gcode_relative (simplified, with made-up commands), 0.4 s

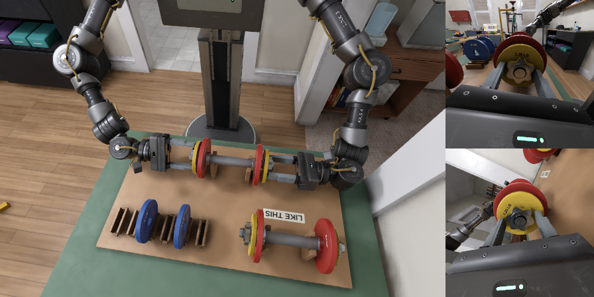R 571 13 907, -1 100 0, 58 0 -81, 61. L 573 258 907, 1 -100 0, -97 -1 -25, 61. Camera 921 171 1500, -55 -9 -83, -15 99 -1

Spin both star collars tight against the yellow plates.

T1 G91 G1 X0.5 Y0.3 Z0.6 A0.4 B-44.8 C0.0 S61.4
T2 G91 G1 X-0.1 Y-0.3 Z0.5 A-1.0 B44.8 C-0.5 S60.8
